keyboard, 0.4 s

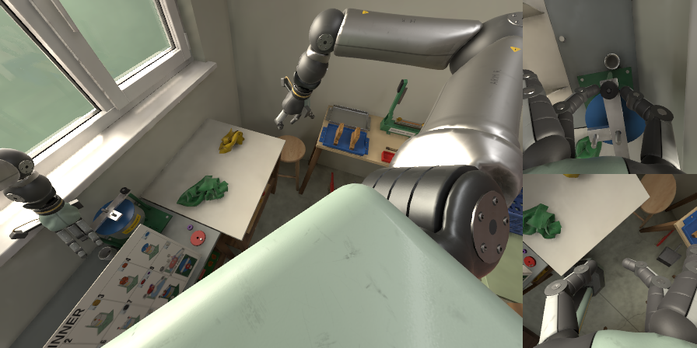R 98 446 522, -13 97 22, 85 0 53, 37, tips 0 -28 145, 23 102 129, 0 26 146, -23 102 129. L -630 620 162, -13 96 -24, -81 4 59, 30, tips 0 25 144, 23 -101 131, 0 -23 146, -23 -100 132. Base. Camera 838, 0 84 55, 100 0 0

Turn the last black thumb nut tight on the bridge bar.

R> x1 L> d1 f1 s1 e5 x8 thumb 0 -4 1 middle 0 4 0
